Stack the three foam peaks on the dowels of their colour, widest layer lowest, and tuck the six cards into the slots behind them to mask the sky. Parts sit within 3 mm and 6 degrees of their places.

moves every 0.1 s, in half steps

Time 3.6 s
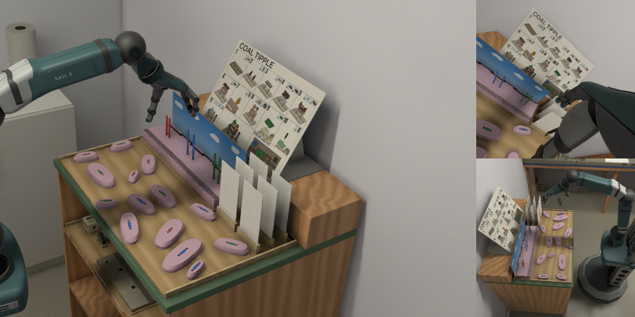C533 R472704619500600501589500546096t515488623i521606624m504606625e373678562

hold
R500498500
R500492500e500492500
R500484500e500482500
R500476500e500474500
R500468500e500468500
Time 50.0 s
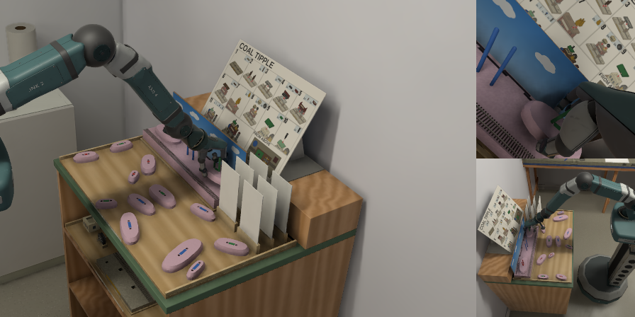C533 R503769655512599504580488559035t514511624i515577625m506545563e429653601

R500538500502502501500
R500528500
hold
R500512500
hold
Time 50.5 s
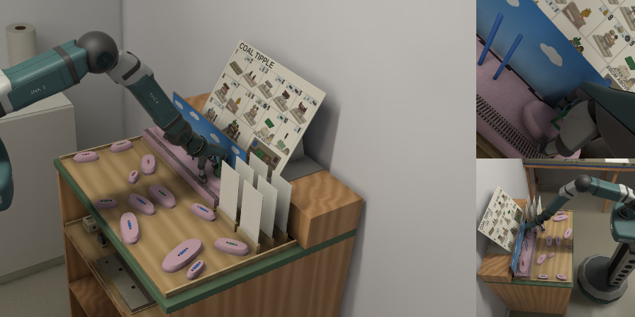C533 R503773655511599505581488558035t514510624i515577625m506545563e430656601

hold
R500516500
R500518500
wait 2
R500522500
R500524500
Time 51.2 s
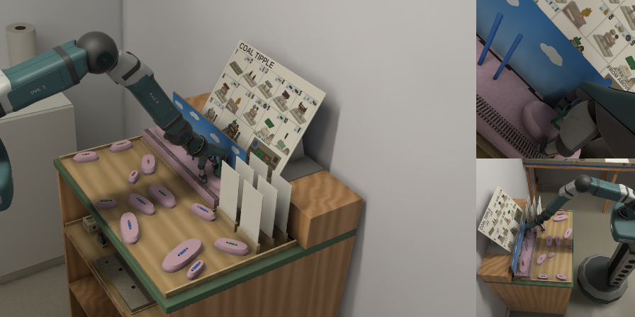C533 R503773655511599505581488558035t514510624i515577625m506545563e430656601

Rt502519498
hold
hold
R500510500t501510500i501491499
R500496500t499500500i500500501
R498468499t500498500i500502500
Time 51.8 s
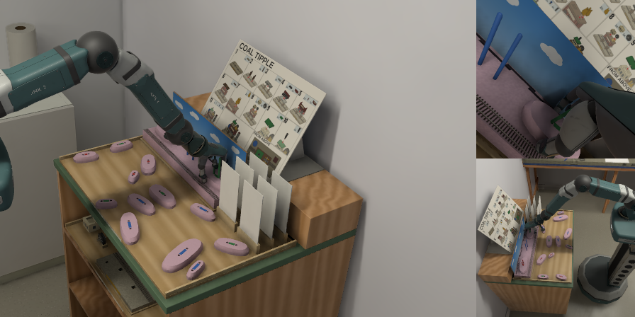C533 R503773655510599504581489558037t515509624i516578626m506545563e430656601

R497438498t499496500i500504500
R497410498t500493500i500509499m500499503
R493404499502502501500t501497500m500499506
R475424509507508508500
R453458521514514514500m500500506
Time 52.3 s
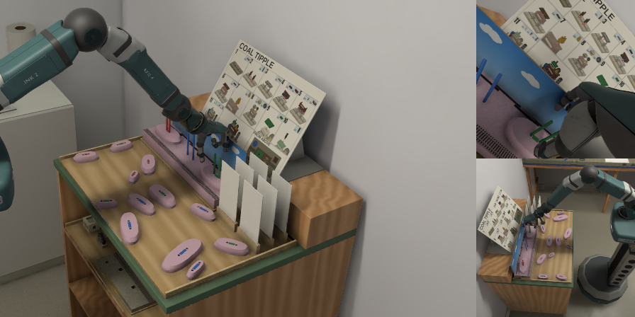C533 R501754655511599506581488557045t515505624i515586625m506543567e423640598

R427502534524520519500t500501500m500500506
R411538542531526522500
R400554546535528523500m500500503
R399556548537526521500
R397558546538522520500
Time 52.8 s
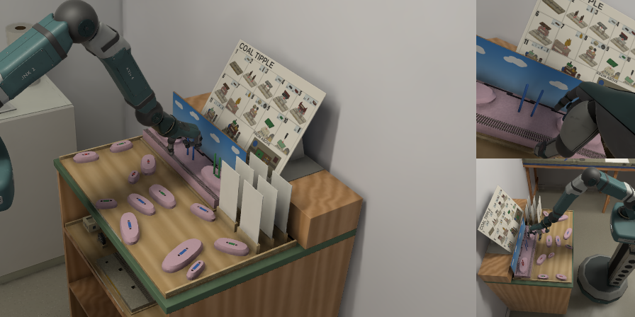C533 R476760667496594535594492533044t515506624i515587625m506543574e418640605

R397558546538518517500
R400558546538514517500
R407556544536510516500
R430552531527506511500
R460546519516502505500
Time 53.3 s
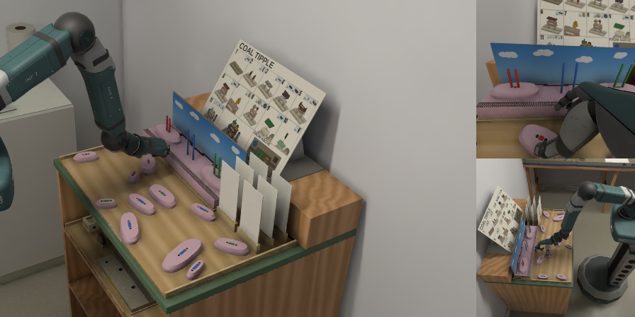C533 R452775679490577563598497519044t515506624i515587625m506543574e413653617

R483528509
hold
hold
hold
R500518500t500505500i499494500
